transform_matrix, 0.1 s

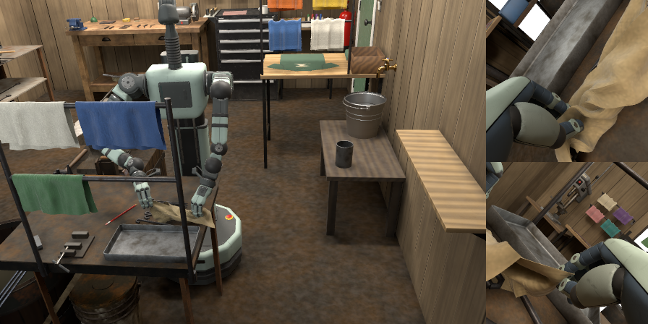R 575 -72 789, 47 26 -84, 82 21 53, 0, tips 11 44 100, 19 44 105, 3 44 104, -11 41 102. L 590 118 755, -5 -12 -99, -92 40 -1, 0, tips 14 -37 103, 15 -49 106, 3 -47 105, -10 -41 102. Base. Camera 1969 364 1724, -88 -3 -47, -1 100 -4
right matrix: -0.316 0.822 0.474 0.575 0.941 0.209 0.265 -0.072 0.119 0.529 -0.840 0.789; gripper: 0.000; thumb: 0.011 0.044 0.100; index: 0.019 0.044 0.105; middle: 0.003 0.044 0.104; ring: -0.011 0.041 0.102
left matrix: -0.396 -0.917 -0.047 0.590 -0.908 0.399 -0.124 0.118 0.132 -0.006 -0.991 0.755; gripper: 0.000; thumb: 0.014 -0.037 0.103; index: 0.015 -0.049 0.106; middle: 0.003 -0.047 0.105; ring: -0.010 -0.041 0.102
base: 0.000 0.000 0.000

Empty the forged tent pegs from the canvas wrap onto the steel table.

right matrix: -0.315 0.822 0.474 0.575 0.941 0.209 0.265 -0.072 0.119 0.530 -0.840 0.790; thumb: 0.016 0.062 0.090; index: 0.017 0.029 0.097; middle: 0.004 0.039 0.101; ring: -0.011 0.040 0.102
left matrix: -0.397 -0.917 -0.046 0.589 -0.908 0.399 -0.123 0.119 0.132 -0.007 -0.991 0.754; thumb: 0.016 -0.062 0.089; index: 0.017 -0.028 0.097; middle: 0.004 -0.039 0.101
